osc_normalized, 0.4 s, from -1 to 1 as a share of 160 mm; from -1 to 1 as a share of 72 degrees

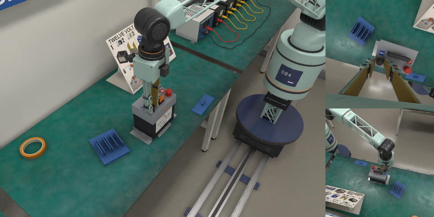R 999 -366 198, 0 0 -100, -99 -16 0, 35. Base. Camera 1580 75 932, -58 -38 -72, -58 81 3

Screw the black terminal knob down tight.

[-0.001, 0.002, 0.000, 0.001, -0.001, 0.491, 0.60, 0.000, 0.000, 0.000]
